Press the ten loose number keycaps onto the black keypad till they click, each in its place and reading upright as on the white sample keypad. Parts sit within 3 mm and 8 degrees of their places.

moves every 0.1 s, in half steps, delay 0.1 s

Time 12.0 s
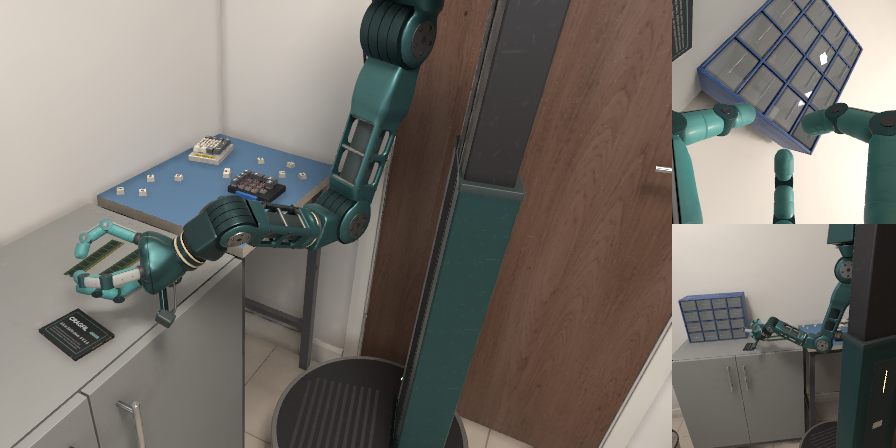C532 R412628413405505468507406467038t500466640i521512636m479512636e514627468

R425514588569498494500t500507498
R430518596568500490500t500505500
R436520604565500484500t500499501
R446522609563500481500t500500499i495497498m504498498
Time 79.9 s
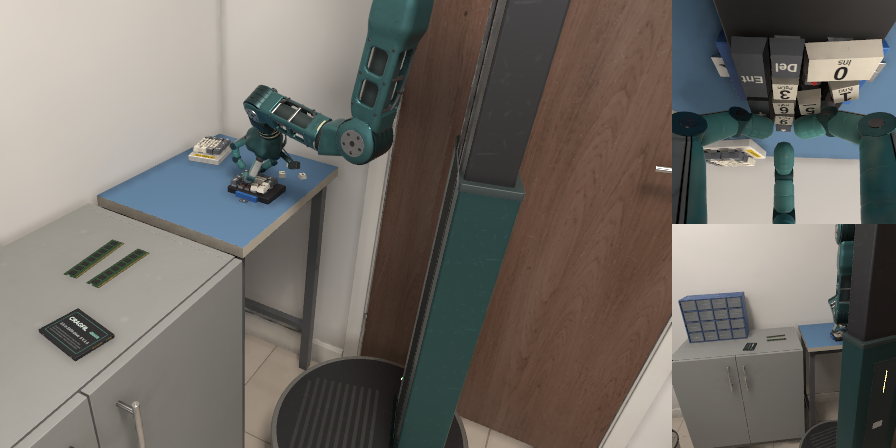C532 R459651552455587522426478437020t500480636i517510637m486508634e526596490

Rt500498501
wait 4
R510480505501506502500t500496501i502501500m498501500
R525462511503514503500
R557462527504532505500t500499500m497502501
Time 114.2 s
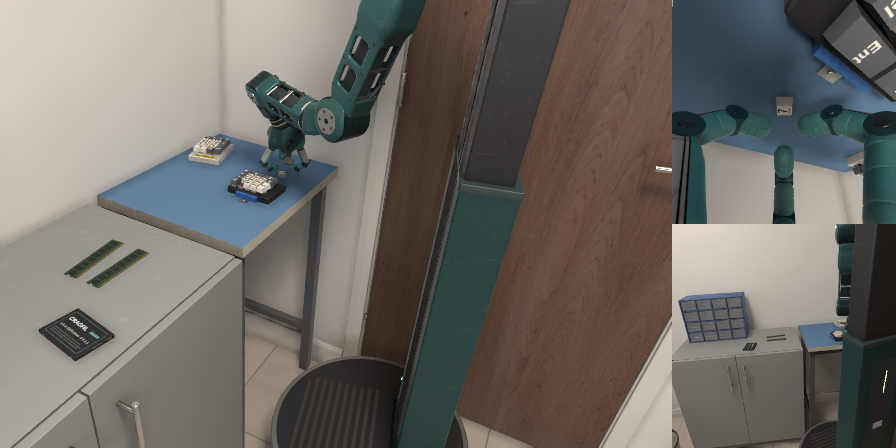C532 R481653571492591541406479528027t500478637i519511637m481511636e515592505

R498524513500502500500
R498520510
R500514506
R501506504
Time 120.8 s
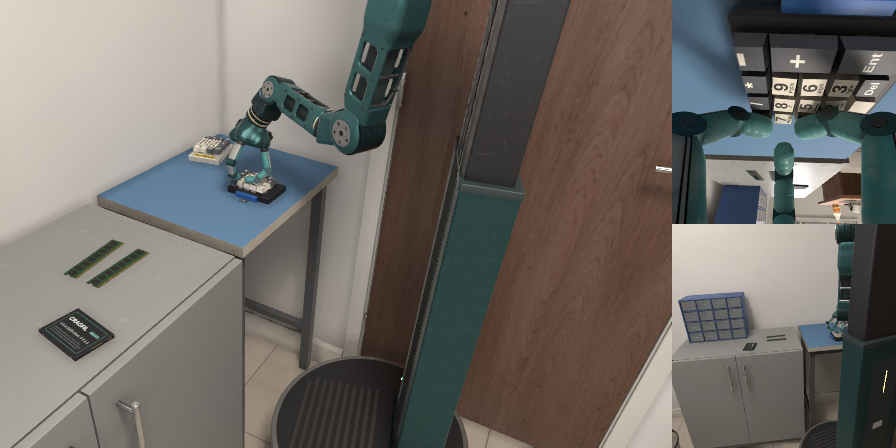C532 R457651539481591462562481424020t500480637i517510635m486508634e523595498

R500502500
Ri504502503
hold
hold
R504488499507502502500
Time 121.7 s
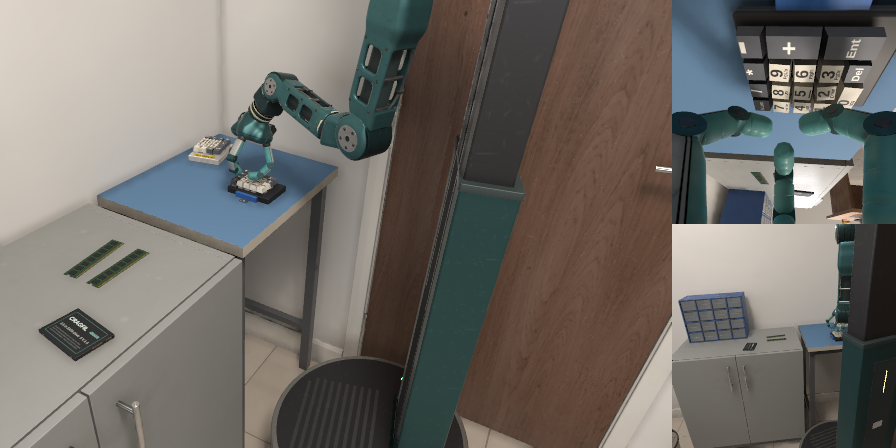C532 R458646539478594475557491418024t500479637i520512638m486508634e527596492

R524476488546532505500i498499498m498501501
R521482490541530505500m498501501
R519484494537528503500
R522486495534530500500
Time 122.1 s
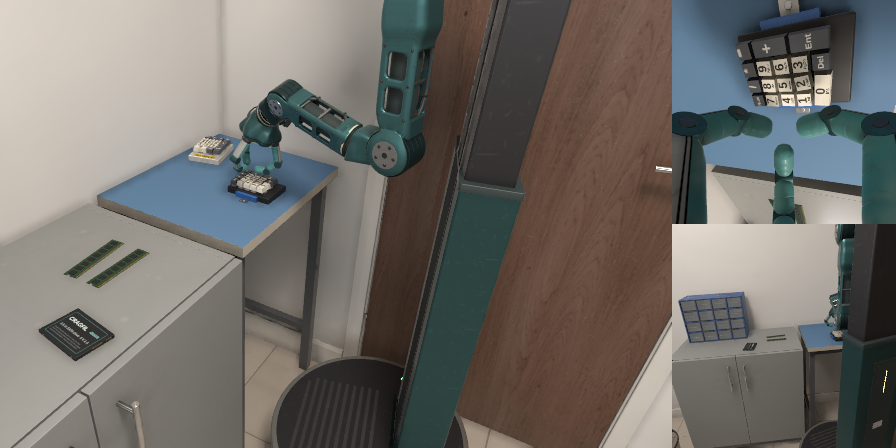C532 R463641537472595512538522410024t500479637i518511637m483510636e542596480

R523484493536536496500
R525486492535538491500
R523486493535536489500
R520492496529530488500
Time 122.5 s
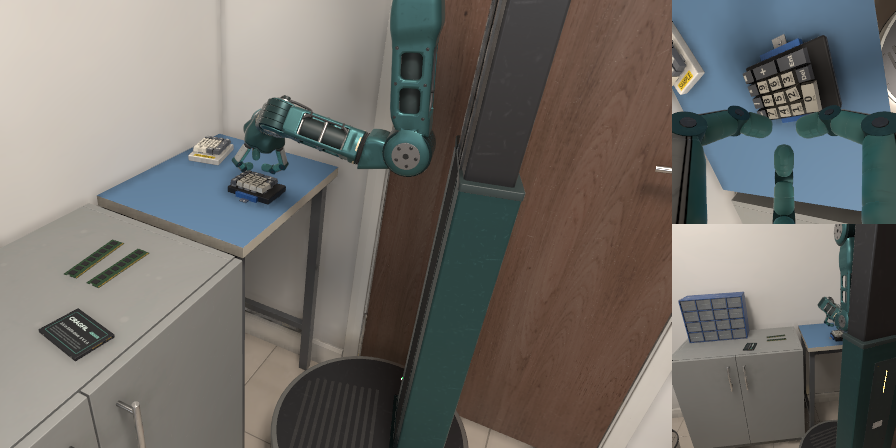C532 R469638536483588544515546413025t500479637i518510636m482510636e545596483

R516500497522522489500
R510504497512514492500
hold
hold
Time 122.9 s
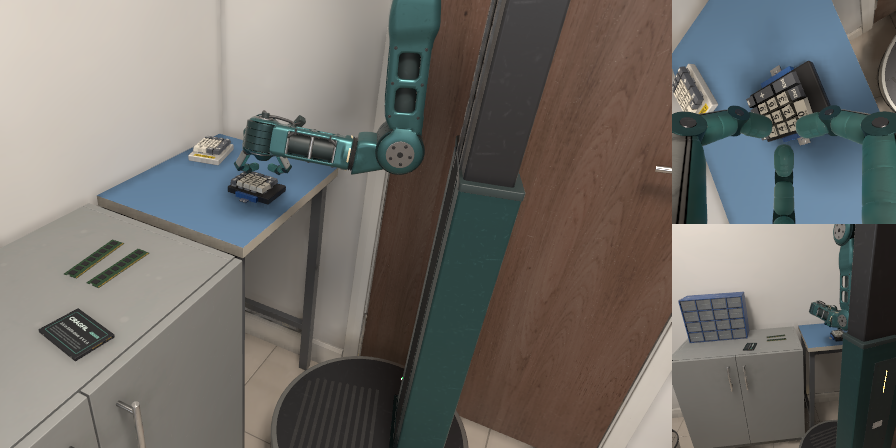C532 R472637536495582557507557418025t500479637i518510636m482510636e542597484

R501500502
hold
Rt500504503i499499504m502499503
Rt500522507i500500514m500500514
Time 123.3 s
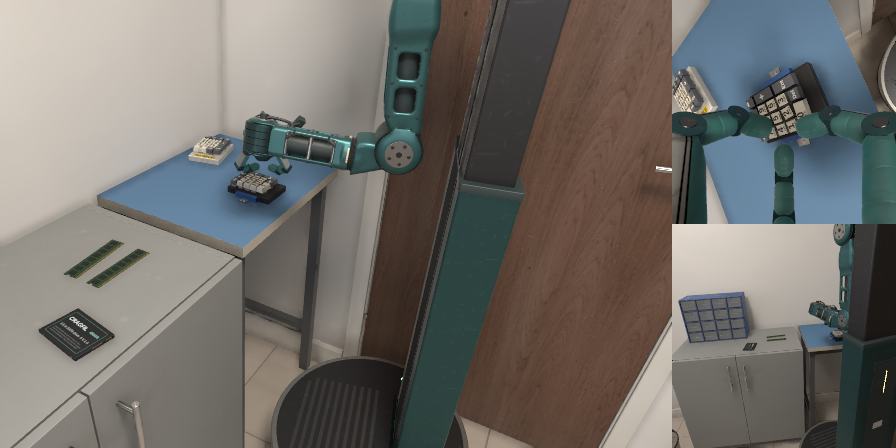C532 R472637536496582557506557418025t500479637i518510636m482510636e542597484

Rt500539506i497498522m503498522
Rt500546497i499499520m500500520
Rt500535491i496498510m504498510
Rt500520490
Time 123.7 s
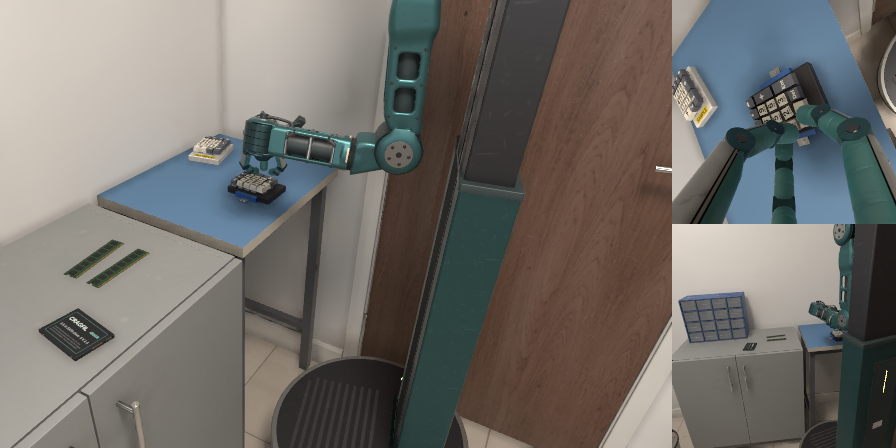C532 R472637536496582557506557418027t500521643i519511660m481511660e542597484

Rt500505497i495497500m505497500
Rt500499501i497498498m503498498
Rt500490507i494496489m507496488
Rt500475515i495497469m502499469
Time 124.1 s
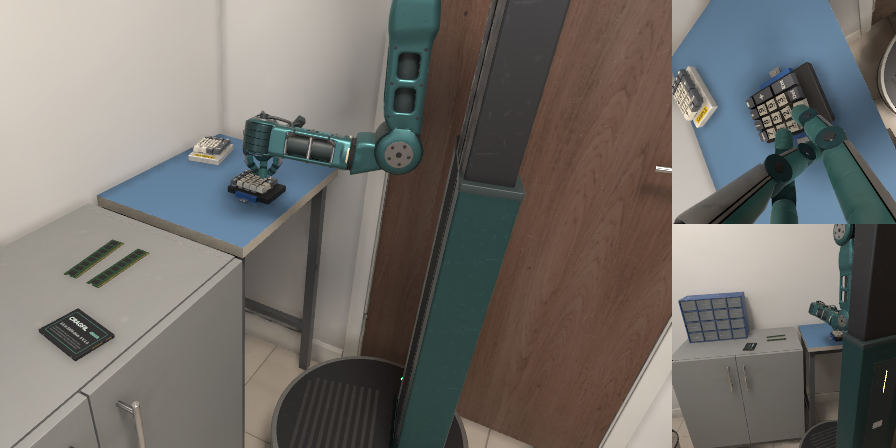C532 R472637536496582557506557418027t500532637i515508661m486508661e542597484

Rt500471514i505503457m495503457
Rt500480508i509505464m490506465
Rt500481510
Rt500491504i503502493m497502494
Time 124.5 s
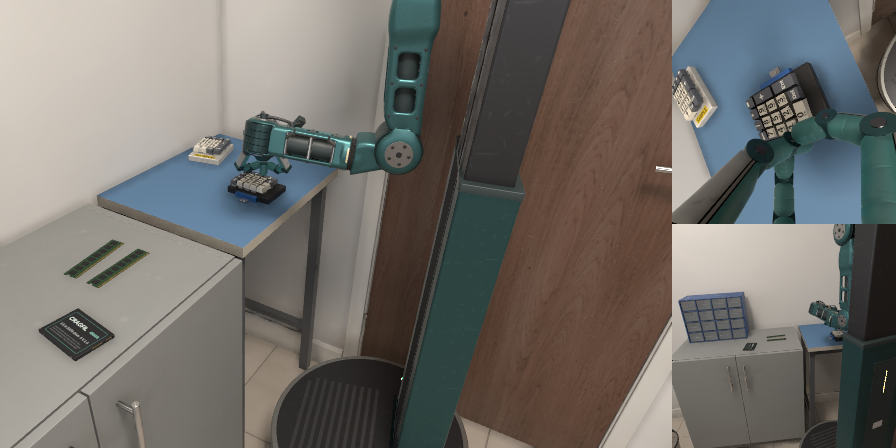C532 R472637536496582557506557418015t500513647i515509623m485509623e542597484

Rt500494502i502501497m499501497
R500502500
R497508505500494500500
R493518511500488500500
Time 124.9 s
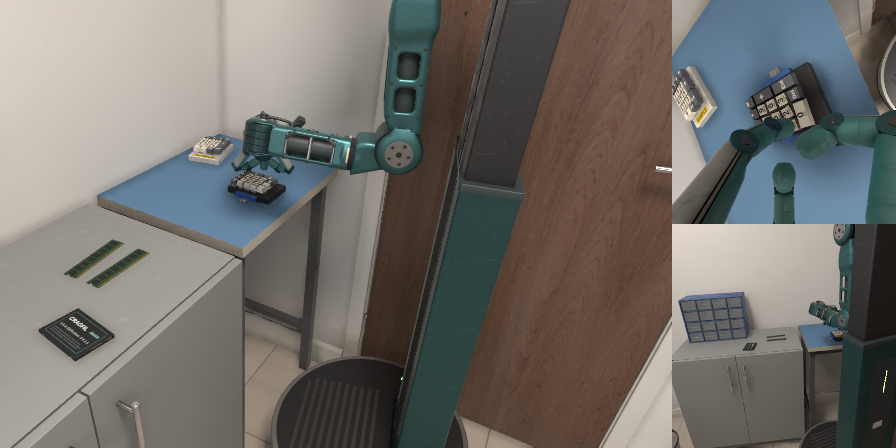C532 R472637536496582557506557418011t500501652i517510613m483510613e542597484

R490532516500486500500
R487542519501486502500
R487540516501486502500
R493532511500484500500
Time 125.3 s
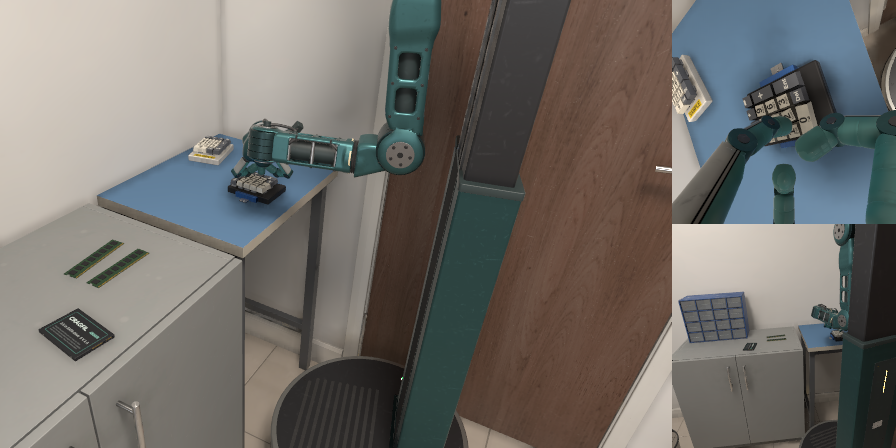C532 R470643539491582557514557419010t500500653i517510612m483510612e543596484

R498522504
R502516499
R502508499
R500504500
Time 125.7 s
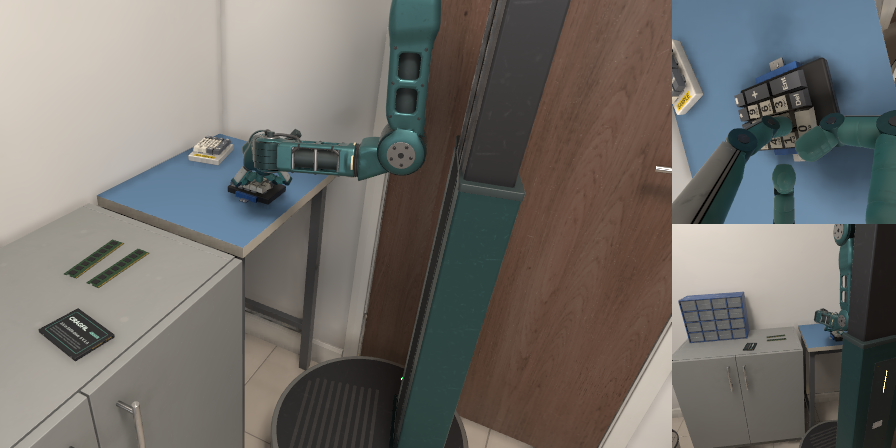C532 R469649540487582556519557420010t500500653i517510612m483510612e544596483

R500502500500506500500
R497502500500516500500
R497502500500522500500
R497502500500522500500t500501499
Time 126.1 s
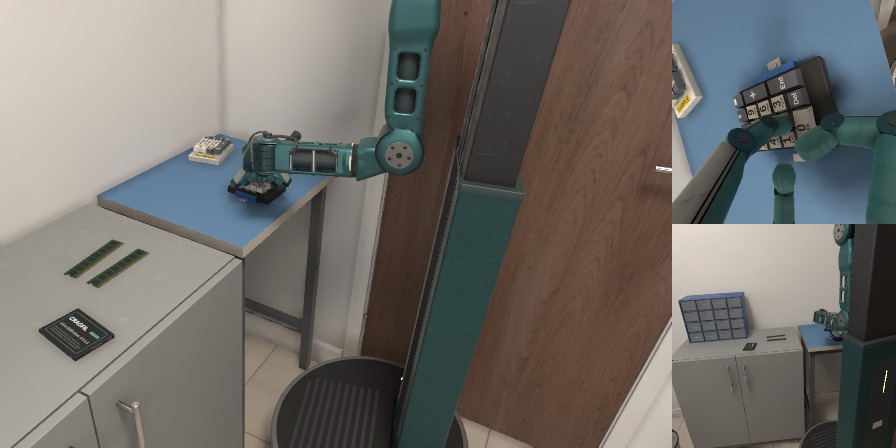C532 R469649540489582557515558420010t500499653i517510612m483510612e542597484

R497502500499516498500
hold
Rt500502499
hold
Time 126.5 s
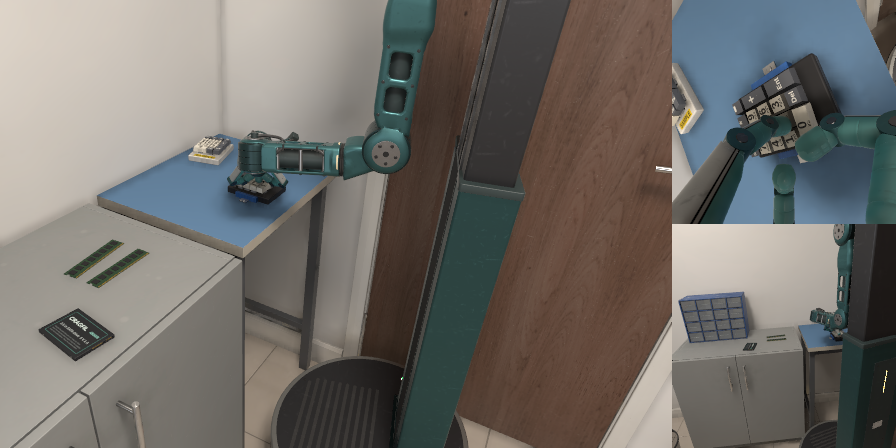C532 R469649540496582557506557418010t500499653i517510612m483510612e536597485

hold
R500512500
R500522500
R502524499t500502500
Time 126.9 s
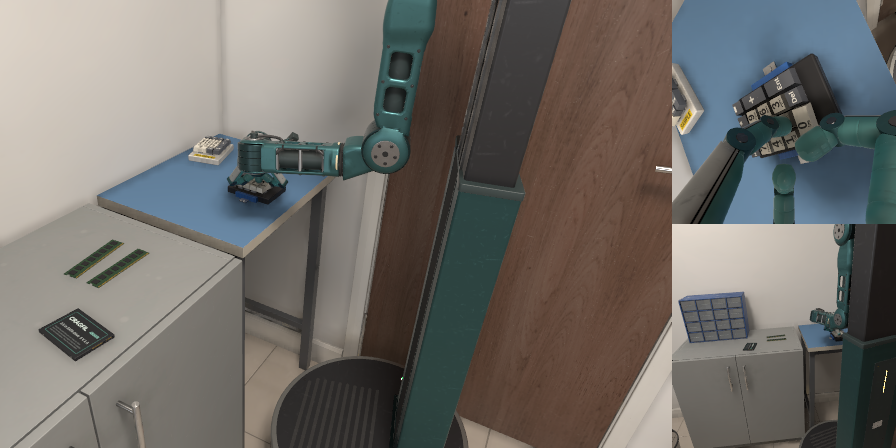C532 R469649540496581558506558419010t500499652i517510612m483510612e536597485

R501524502497500500500
Rt500504499
Rt500505499
hold
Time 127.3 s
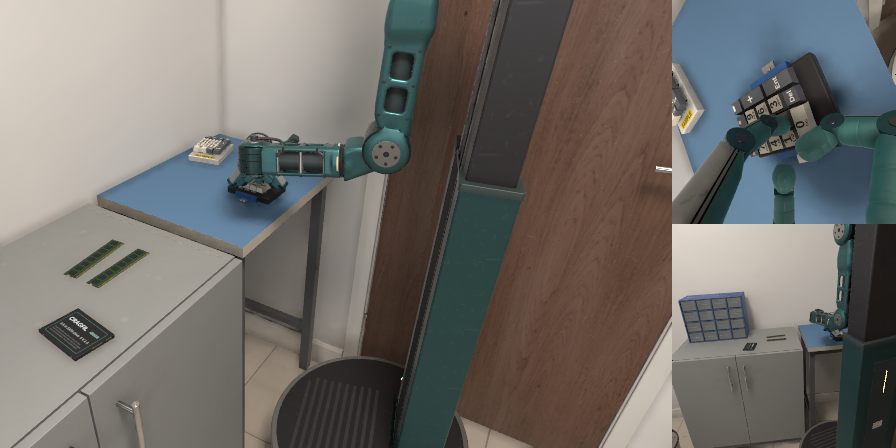C532 R469649540495581559506559419011t500498653i517510612m483510612e536597485

R500510503t500505498
R500498503
R503490500t500506497
R509486492
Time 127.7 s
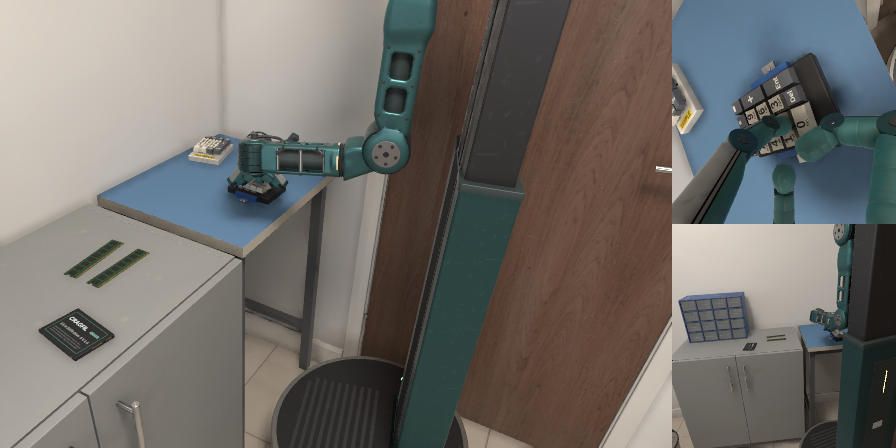C532 R469649540496582557506557418011t500501652i517510612m483510612e536597485

R516490481t500499500
R519498476t500497501
R514510483
R505516493t500498501
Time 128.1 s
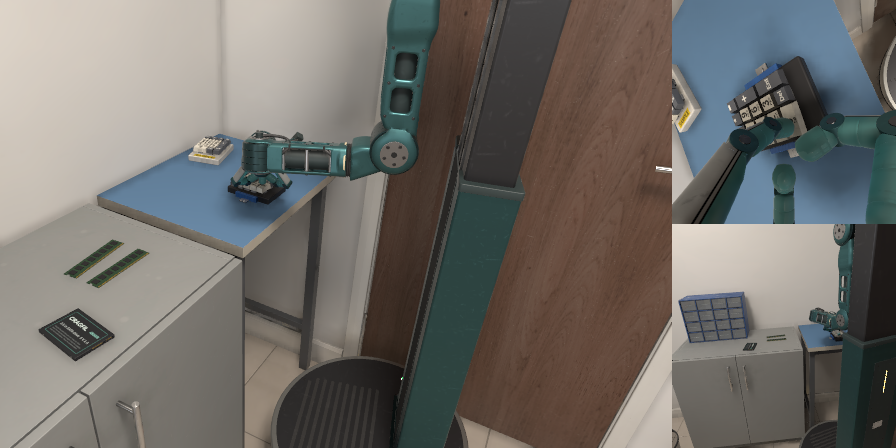C532 R472647536496582557506557418011t500502652i517510612m483510612e539597484

R500520500
R500524500
R500526500
hold
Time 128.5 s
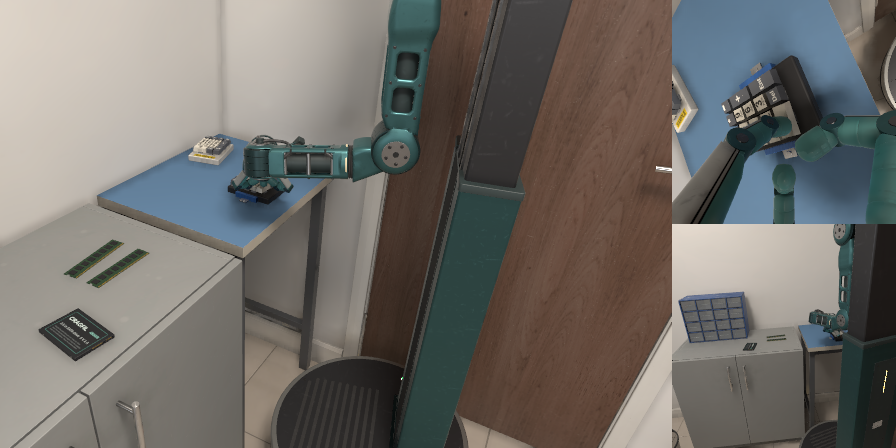C532 R473649535495581558506558419011t500499653i517510612m483510612e540597485

hold
hold
R500508506t500502500
R497496505
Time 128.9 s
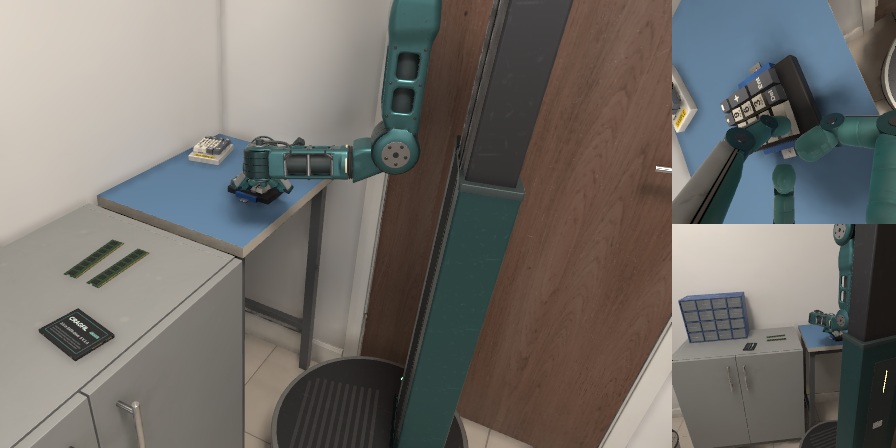C532 R473649535495581558506558419011t500498653i517510612m483510612e540597485

R491488505t500503499
R484486503
R477492498t500500499
R475502498t500499500
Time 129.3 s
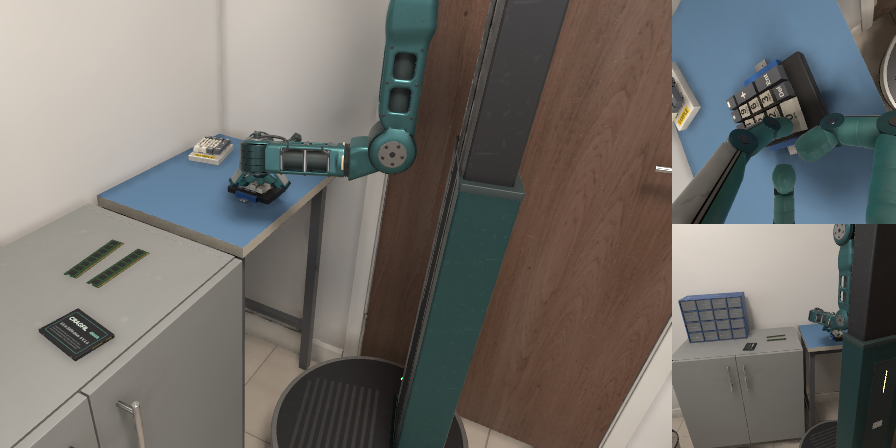C532 R470647536496582557506557418011t500501652i517510612m483510612e539597485

R480510498
R490516501
R498520501
R500524500
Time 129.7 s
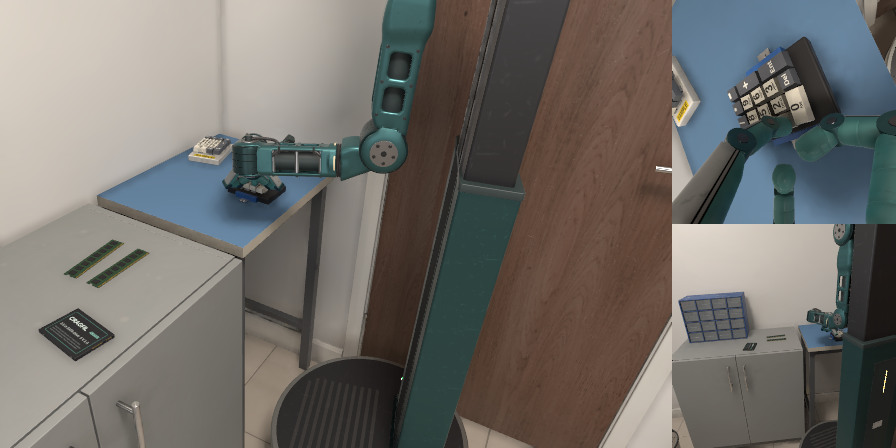C532 R467649536496582558506558419010t500500652i517510612m483510612e535597485

R500524500
hold
Rt500502500
Rt500503500
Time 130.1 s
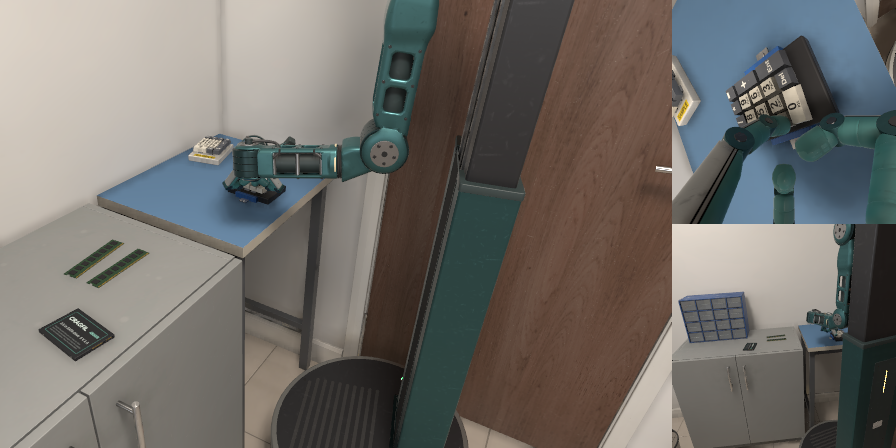C532 R467649536495581558506559419011t500498653i517510612m483510612e534597485

R500520503
R500508503t500503500
R498496504
R494490508t500504499
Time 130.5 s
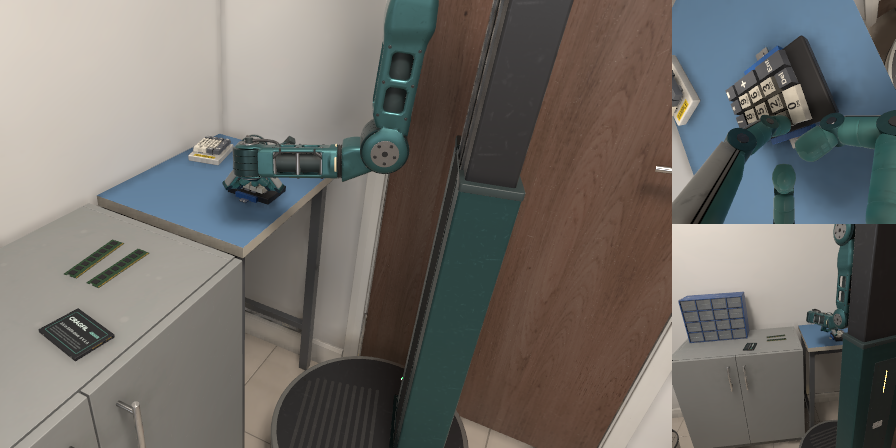C532 R467649535496582558506558419010t500499653i517510612m483510612e534597485

R487486509
R481492508t500499500
R478500508
R485510507
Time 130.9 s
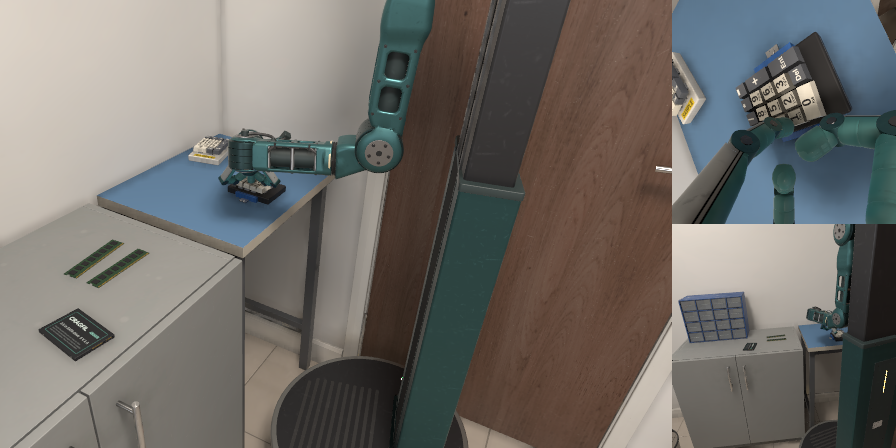C532 R464647537496582557506557418011t500501653i517510612m483510612e533597485

R493516504
R500522500
R502524499
R502526499
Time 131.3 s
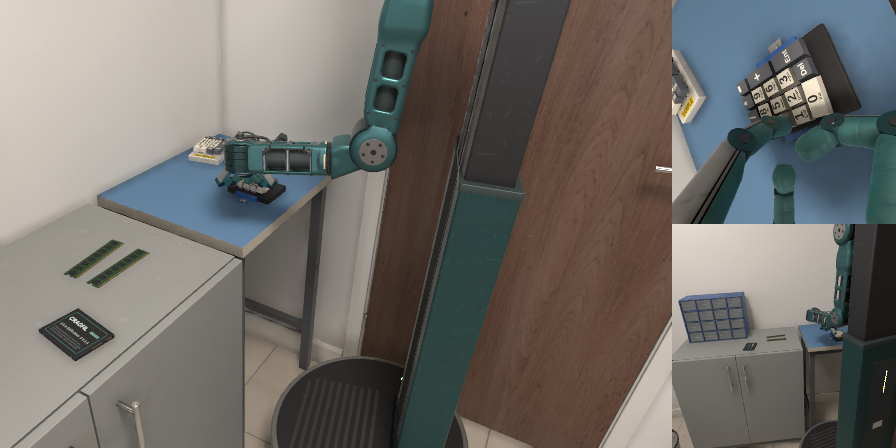C532 R463649538496581558506558419010t500499653i517510612m483510612e530597485

R501524502
hold
Rt500503499
R501520504t500503499
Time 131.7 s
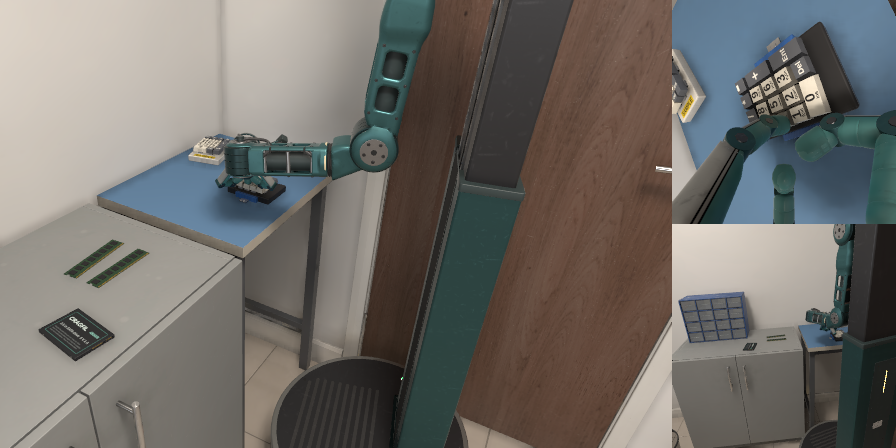C532 R463649537495581558506559419011t500498653i517510612m483510612e530597485

R501508504t500504499
R500496503
R495488507t500504498
R488486508t500503498
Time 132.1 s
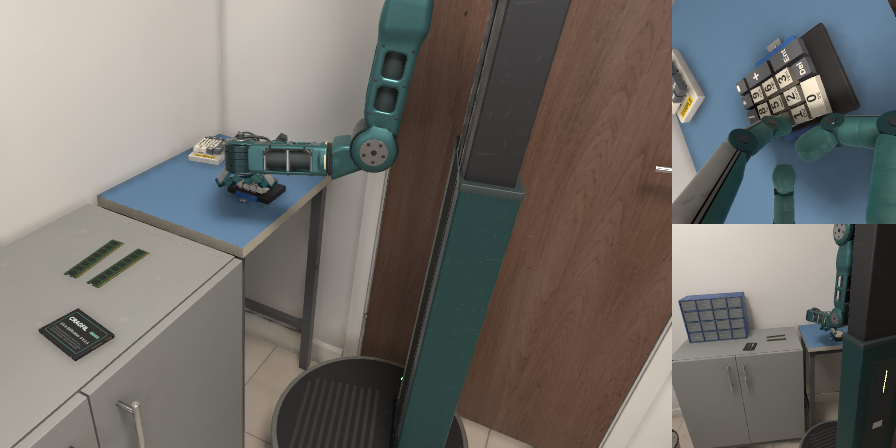C532 R462649538496582557506557418010t500501653i517510612m483510612e530597485

R481492508t500499500
R478502508
R484510506t500498501
R493518504
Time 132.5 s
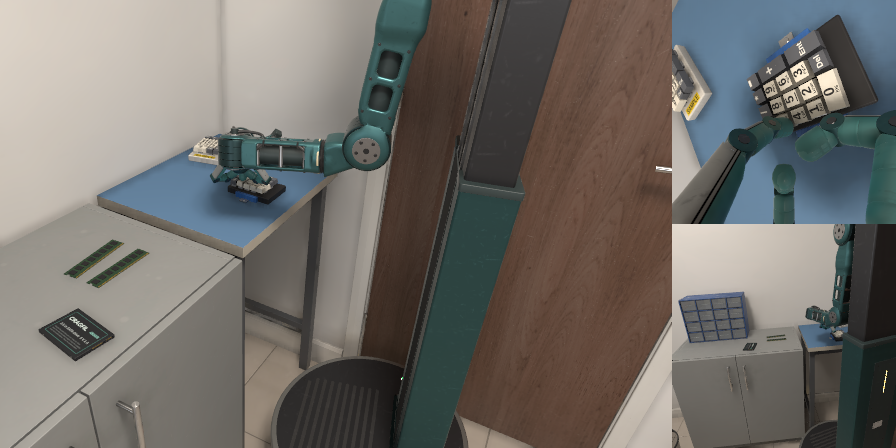C532 R459648540496582557506557418010t500501652i517510612m483510612e527597486

R498522501
R502524499
R503526500t500499501
hold
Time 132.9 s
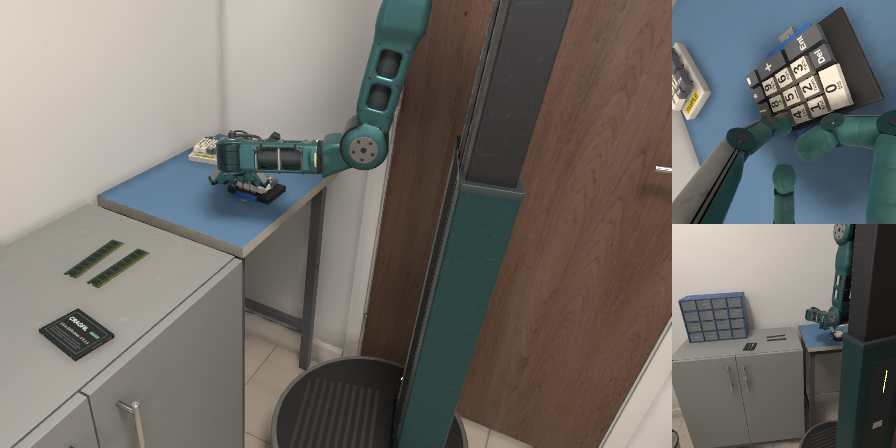C532 R458649539495581558506558419010t500499652i517510612m483510612e525596486

R501524504
Rt500502500
R501520504
R501508504
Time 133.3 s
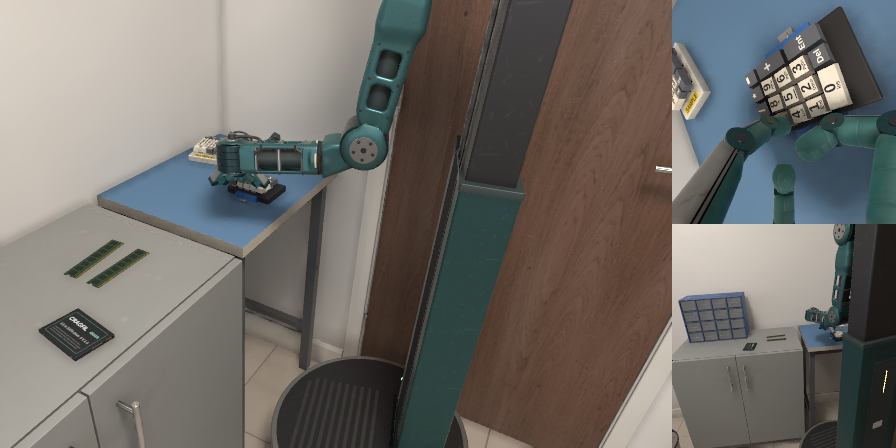C532 R458649539495581558506559419010t500499653i517510612m483510612e525596486

R501496504
R503490510t500502500
R507486515
R511492519
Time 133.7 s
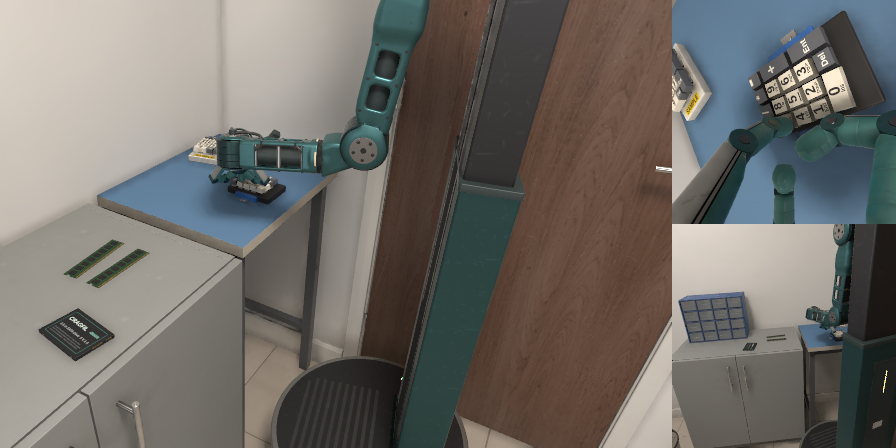C532 R458648541496582557506557418010t500501653i517510612m483510612e526597486

R512500521t500499500
R507510515
R501518507
R498522501
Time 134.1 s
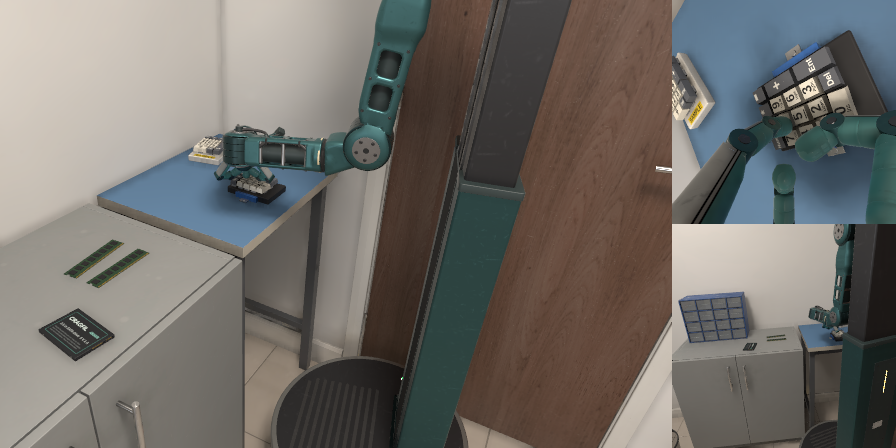C532 R461648544496582557506557418010t500500653i517510612m483510612e527597486

R500524497
R500526500
R500524503t500502499
Rt500503499
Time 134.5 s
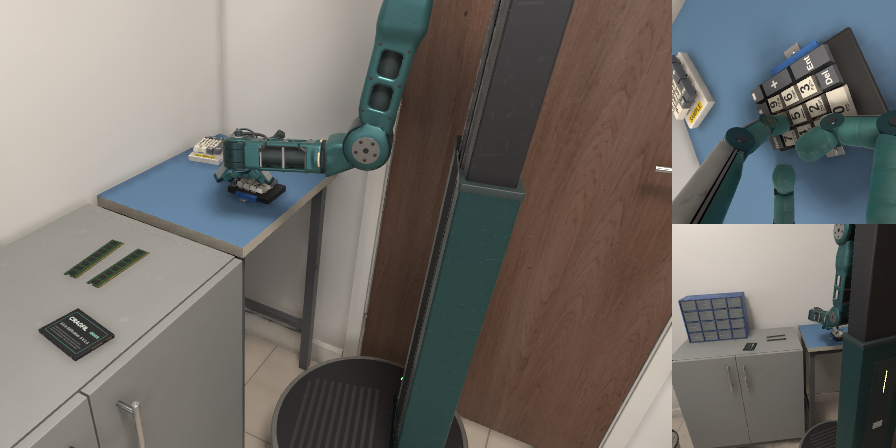C532 R460649544495581559506559419012t500497653i517510612m483510612e527596486

Rt500504499
Rt500504499
R500526503t500504499
R500532503
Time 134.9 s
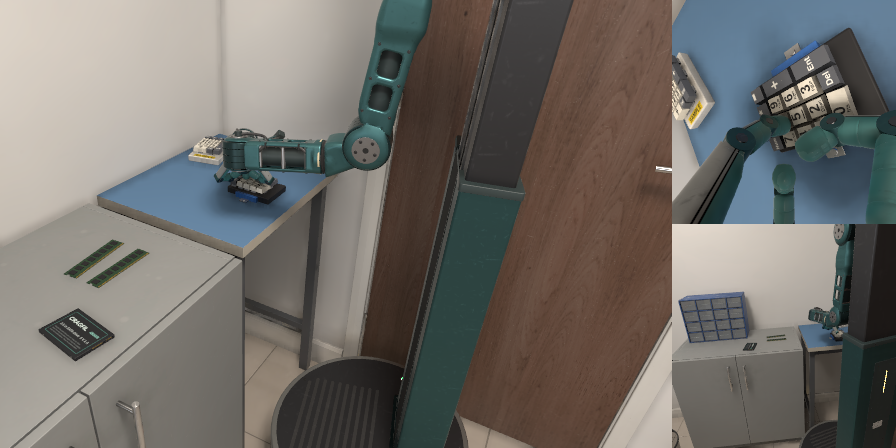C532 R460649544495581559506559419011t500498653i517510612m483510612e527597486

hold
Rt500505498
hold
Rt500506498
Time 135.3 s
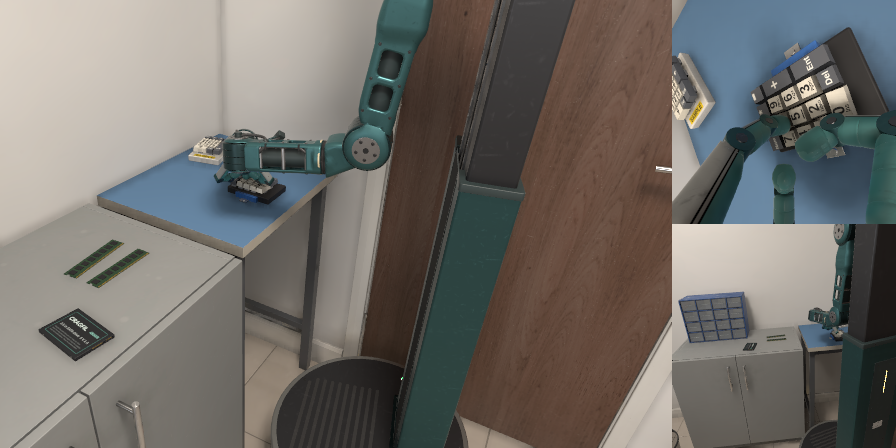C532 R461649544495580559505559420011t500498653i517510612m483510612e526596486

R500528503
R500512503t500506498
R498496504t500507497
R501490510
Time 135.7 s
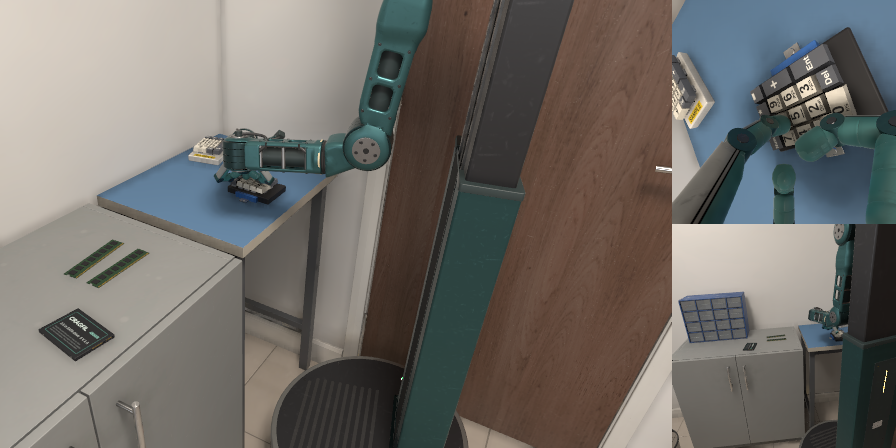C532 R461649544495581558506558419011t500499654i517510612m483510612e527597486

R504486515
R513492518t500498501
R514500520t500496502
R507510515t500496502
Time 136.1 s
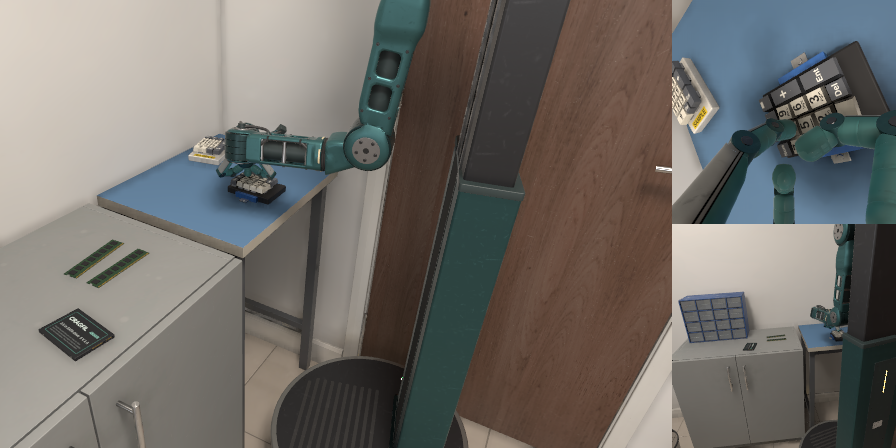C532 R462647547496582557506557418012t500504651i517510612m483510612e528597486

R501518507
R498522501
R499524498
R500526500t500499501
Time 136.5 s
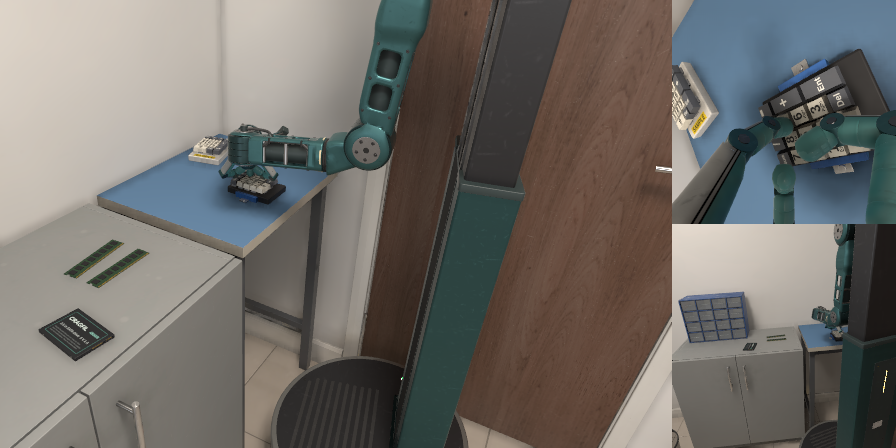C532 R462649548496581558506558419010t500500652i517510612m483510612e528597486

hold
hold
R498530504
R500534503
